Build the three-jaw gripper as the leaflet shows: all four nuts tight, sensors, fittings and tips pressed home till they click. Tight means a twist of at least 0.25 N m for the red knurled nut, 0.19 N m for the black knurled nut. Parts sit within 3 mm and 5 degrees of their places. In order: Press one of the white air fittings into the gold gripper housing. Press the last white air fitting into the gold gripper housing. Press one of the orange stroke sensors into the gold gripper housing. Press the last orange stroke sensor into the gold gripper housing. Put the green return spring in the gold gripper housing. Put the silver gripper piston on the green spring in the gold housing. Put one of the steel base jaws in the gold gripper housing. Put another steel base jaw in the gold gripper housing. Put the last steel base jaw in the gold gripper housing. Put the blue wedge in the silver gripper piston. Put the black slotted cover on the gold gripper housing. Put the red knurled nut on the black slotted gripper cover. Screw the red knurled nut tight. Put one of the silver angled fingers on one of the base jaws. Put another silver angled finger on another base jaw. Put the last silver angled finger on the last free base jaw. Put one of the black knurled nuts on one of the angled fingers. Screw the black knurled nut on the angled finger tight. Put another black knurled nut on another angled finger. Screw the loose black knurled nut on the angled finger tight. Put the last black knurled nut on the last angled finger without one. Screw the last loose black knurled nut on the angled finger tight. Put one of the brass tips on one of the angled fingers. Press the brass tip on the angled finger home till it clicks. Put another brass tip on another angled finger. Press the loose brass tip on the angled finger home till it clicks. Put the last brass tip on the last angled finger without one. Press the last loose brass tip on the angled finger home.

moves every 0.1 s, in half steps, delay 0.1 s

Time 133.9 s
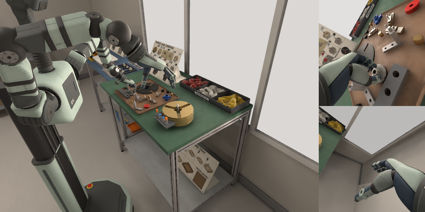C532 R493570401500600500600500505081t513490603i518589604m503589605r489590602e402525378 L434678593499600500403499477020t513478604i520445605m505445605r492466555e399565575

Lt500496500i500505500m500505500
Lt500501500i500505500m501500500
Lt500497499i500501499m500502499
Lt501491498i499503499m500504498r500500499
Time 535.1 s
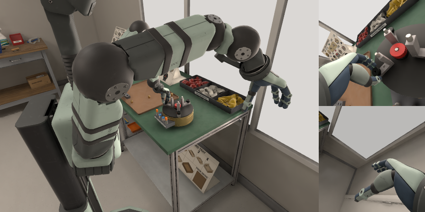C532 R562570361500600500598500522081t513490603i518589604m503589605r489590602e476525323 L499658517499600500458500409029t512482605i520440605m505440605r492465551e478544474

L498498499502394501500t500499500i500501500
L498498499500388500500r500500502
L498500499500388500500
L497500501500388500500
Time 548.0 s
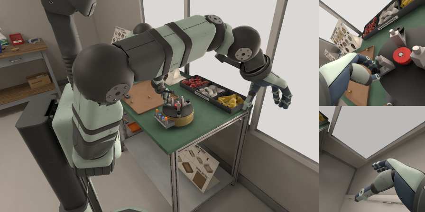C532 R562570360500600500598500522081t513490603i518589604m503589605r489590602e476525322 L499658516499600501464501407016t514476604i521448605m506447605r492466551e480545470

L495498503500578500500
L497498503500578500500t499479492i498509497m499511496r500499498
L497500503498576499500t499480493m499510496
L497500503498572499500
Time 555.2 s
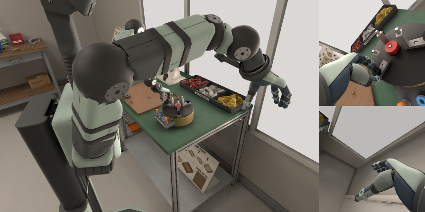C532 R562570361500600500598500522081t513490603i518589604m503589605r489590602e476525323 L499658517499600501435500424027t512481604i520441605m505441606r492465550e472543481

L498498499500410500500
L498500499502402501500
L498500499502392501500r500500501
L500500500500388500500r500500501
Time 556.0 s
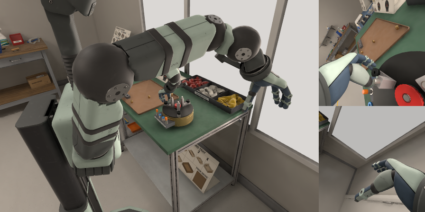C532 R562570360500600500598500522081t513490603i518589604m503589605r489590602e476525322 L499658516500600501572501430029t512482604i520440605m505440606r492466555e487554470

L498500499500424500500
L498500499498456499500
hold
hold
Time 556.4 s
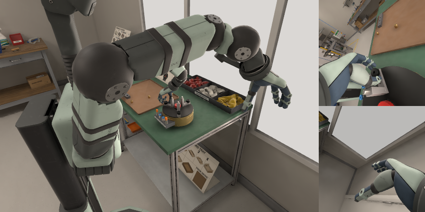C532 R562570361500600500598500522081t513490603i518589604m503589605r489590602e476525322 L499658517500600501598500479028t512481604i520440605m505440606r492466555e487561478

hold
hold
L500498500500504500500t500499500i500501500m500502500
L500498500501510503500t500495500i500504500m500506500
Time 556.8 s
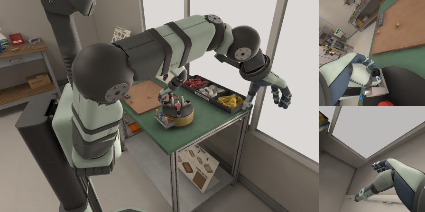C532 R562570360500600500598500522081t513490603i518589604m503589605r489590602e476525322 L499658516500600501598500480028t512481604i520440605m505440606r492466555e487561478

L498498499501518503500
L498498499500526500500t500495500i500505500m500506500
L498498499501542498500t500501500i500505500m500501499
L496498499500560500500t500496499i500501500m500503499
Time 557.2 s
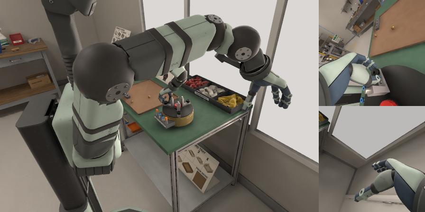C532 R562570361500600500598500522081t513490603i518589604m503589605r489590602e476525322 L499658517499600501595502467021t513478605i520444605m505445606r492466555e488560475

L496498499500582500500t501486496i500504498m500507497r500499498
L498498499500602500500t502477492i499508497m500511495r500500497
L496498499500610500500t501477492i499509497m500512495
L496498501500610500500t500477491r500500498
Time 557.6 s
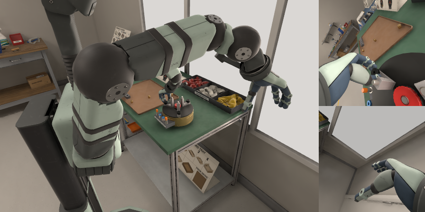C532 R562570360500600500598500522081t513490603i518589604m503589605r489590602e476525322 L499658516499600501560501420016t514476604i520448604m505446605r492466554e486552468

L495498503499610502500r500500498
L495498503499610502500r500500498e473476523
L495498503500598500500m499512494r500500498e470480540
L494498504498586499500e462484557
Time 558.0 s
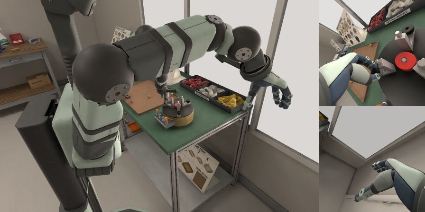C532 R562570360500600500598500522081t513490603i518589604m503589605r489590602e476525322 L499658516499600501481501402015t515475604i520448604m506446605r492466551e482546468

L494500504498582499500t498480492r500500498
L494500504500580500500
L494498504500578500500
L496498505500576500500i499507497m499511495r500499498
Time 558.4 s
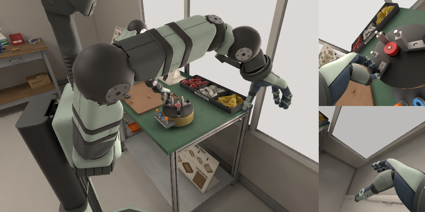C532 R562570360500600500598500522081t513490603i518589604m503589605r489590602e476525322 L499658516499600501427500432015t515475604i520448605m505447605r492466549e471543482

L496500505500570500500
L496498505500552500500
L496498505498524499500
Lt497479492i498509497m500512495r500499500
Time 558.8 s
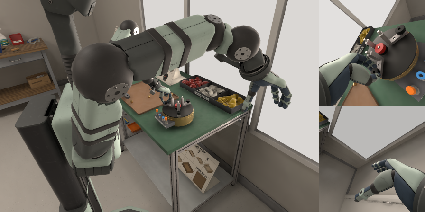C532 R562570361500600500598500522081t513490603i518589604m503589605r489590602e476525322 L499659516499600501403499475015t516474604i520447604m504446605r492465547e462545495

L498498506500502500500
hold
hold
L497500501
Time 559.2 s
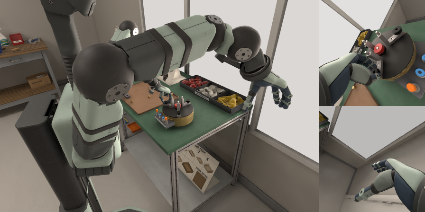C532 R562570360500600500598500522081t513490603i518589604m503589605r489590602e476525322 L499659516499600501402499478015t515474604i520447604m505446605r492464547e461546496

Lt496479492
L497498501
hold
L498500499500500500500
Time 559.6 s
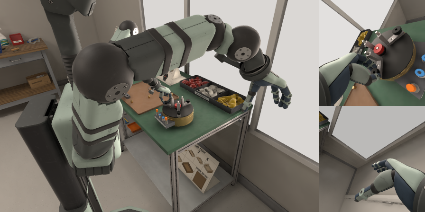C532 R562570361500600500598500522081t513490603i518589604m503589605r489590602e476525323 L499659515499600501402499478015t514475604i519448604m505446605r492464547e461545495

hold
hold
hold
L498498499
hold
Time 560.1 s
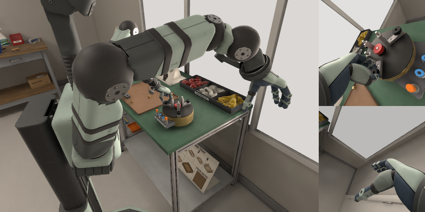C532 R562570361500600500598500522081t513490603i518589604m503589605r489590602e476525323 L499659515499600501402499478015t513475604i519448604m505446605r492464547e461546495

hold
Lt498479492m500513494
Lt498483494i499506498m500511495
L497498503t499493498i500502499m500504498
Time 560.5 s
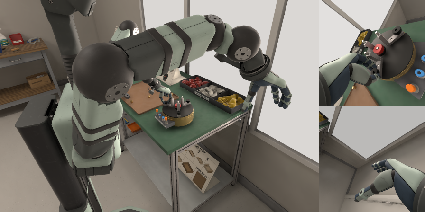C532 R562570361500600500598500522081t513490603i518589604m503589605r489590602e476525323 L499659515499600501402499478015t513475604i519448604m505446605r492464547e461545495

L497498508500498500500t501500500i500499500m499500500
L497498508500488500500t500501500
L496498505500478500500i500499500m500499500
L497500503502458501500t499500500
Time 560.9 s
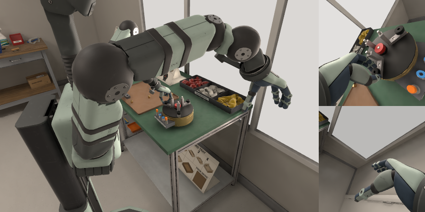C532 R562570360500600500598500522081t513490603i518589604m503589605r489590602e476525323 L499658516499600500404499473019t514477604i520446604m504445605r492464547e461545495

L497500501502438501500t499502500i500498500m500497500
L498498499501428498500t499503499i499497500m500496500e544490443
L499498497501422498500t499503499
L499498497500420500500i500499500
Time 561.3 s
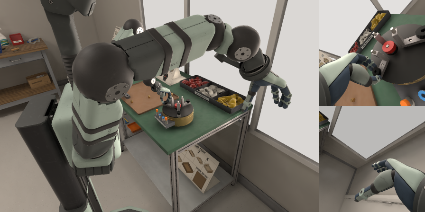C532 R562570361500600500598500522081t513490603i518589604m503589605r489590602e476525323 L499658517499600501426500433025t513480604i519443604m504442605r492464547e468543486

L499498497502416501500i500501500
L499500497502412501500t500499500
L499500497500404500500
L498500499500394500500t500500501i500499500r500501503
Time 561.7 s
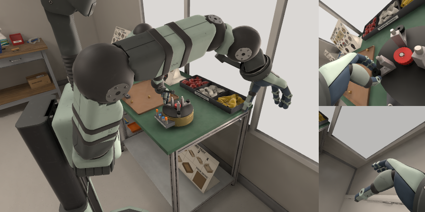C532 R562570360500600500598500522081t513490603i518589604m503589605r489590602e476525323 L499658516499600501481501402026t513481603i519444604m504441605r492464547e480545469

L497500501503388499500i500498501r500501504
L498500499503390499500r500501504
L498500499500388500500m501500500r500501504
L496500499500388500500i501499500r500501504
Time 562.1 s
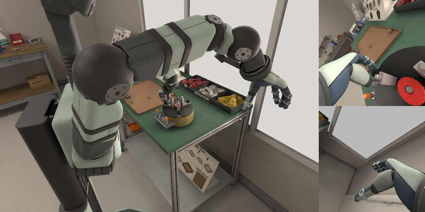C532 R562570360500600500598500522081t513490603i518589604m503589605r489590602e476525323 L499658516500600502559501419027t513481604i519442605m504441605r492465551e486551466

L496500499500400500500
L498500499498420499500
L501500498498448499500
L498500499500478500500
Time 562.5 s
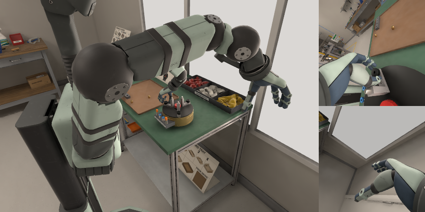C532 R562570361500600500598500522081t513490603i518589604m503589605r489590602e476525322 L499658517499600501597501475028t512481604i520441605m505441605r492466555e487560476

L496498499r500500501
hold
hold
hold
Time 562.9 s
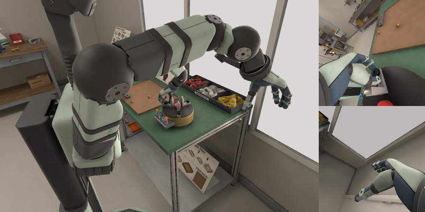C532 R562570360500600500598500522081t513490603i518589604m503589605r489590602e475525322 L499658516499600501598501480028t513481604i520441605m505441605r492466555e487561477

L497500501500504500500t500498500i500502500m500502500
L497500501500508500500t500495500i500505500m500505500
L497498501500516500500m500505500
L498498499500528500500t500495500i500505500m500505500
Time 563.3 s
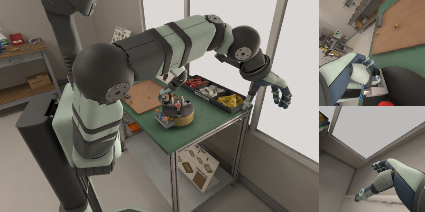C532 R562570361500600500598500522081t513490603i518589604m503589605r489590602e476525322 L499658517499600501597501476022t513479605i520444605m505443605r492466556e487561477

L498498499500544500500t500496499i499501500m500502499
L498498499500556500500t501486496i499505498m500506497r500500498
L496498499500558500500t502478492i498509497m499510495
L496498499500558500500t501477491i499509496m499511495r500500497
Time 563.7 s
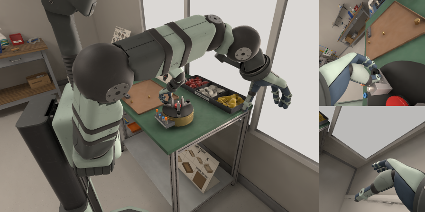C532 R562570361500600500598500522081t513490603i518589604m503589605r489590602e476525322 L499658517499600501583501444016t514476604i520448605m505446605r492466555e487557472

L496498501500554500500t500476491i499509497m499512495
L496498501500554500500r500500498
L496498501500554500500t498477491r500500498
L496498501499554502500r500500498
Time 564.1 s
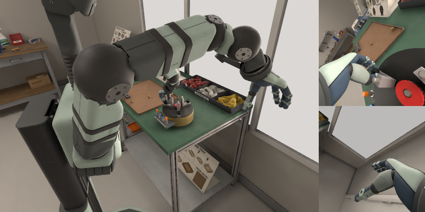C532 R562570360500600500598500522081t513490603i518589604m503589605r489590602e475525322 L500658516500600501552501415014t516475604i520449604m504447604r492466552e486552468

L493498502500556500500t497477491r500500498
L493498502500554500500
L493498502500554500500t496478491m501510496r500500498
L493498502500554500500
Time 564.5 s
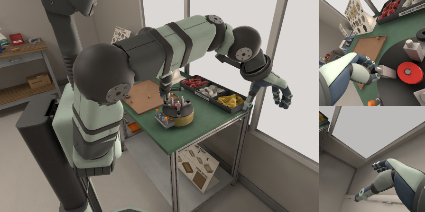C532 R562570360500600500598500522081t513490603i518589604m503589605r489590602e475525322 L500658516499600500513501401014t516475604i520449604m504447604r492466550e484548466

L492498504500554500500t496479492i499507498m501509496r500499498
L492498504500556500500t496480492
L494498504502554501500
L494498506500554500500t496481493r500499499
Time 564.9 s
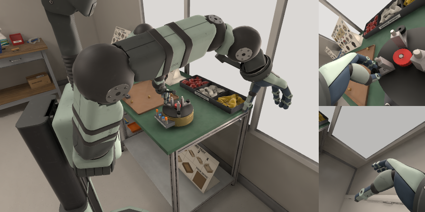C532 R562570360500600500598500522081t513490603i518589604m503589605r489590602e475525322 L500658516499600501472500404015t515475604i520449605m506446605r492465548e481545469

L494498506500554500500t496482493i498506498m499509496
L494498506500556500500
L494498506500556500500r499499500
L493498508500554500500
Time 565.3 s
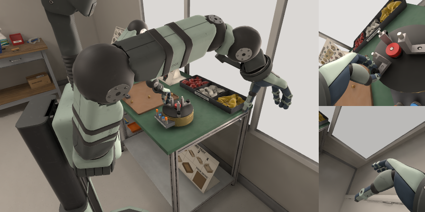C532 R562570360500600500598500522081t513490603i518589604m503589605r489590602e476525322 L499658516499600501431500427015t514475604i519448605m506446605r492464547e471543483

L493498508500554500500
L494500506500556500500t496481493i499508497m499510496
L495498509500560500500
L495498509500558500500t495480493m500511496
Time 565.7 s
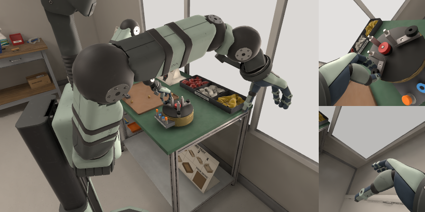C532 R562570360500600500598500522081t513490603i518589604m503589605r489590602e476525322 L499659515499600500410499456015t514474604i520448605m505446605r491464547e463544492

L495498509500538500500t495480492
Li499509497
hold
Lt494481492
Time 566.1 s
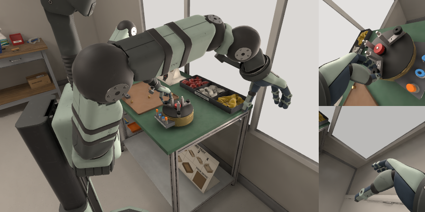C532 R562570360500600500598500522081t513490603i518589604m503589605r489590602e476525323 L499659516499600500402499478015t515474604i520448605m506445605r491464547e459546497

L497500501500500500500
hold
hold
hold
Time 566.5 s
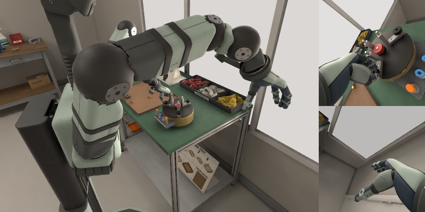C532 R562570361500600500598500522081t513490603i518589604m503589605r489590602e476525323 L499659515499600500403499478015t514474604i520448605m506445605r491464547e459545497

L498498499
Lt494482493i498508497
hold
hold
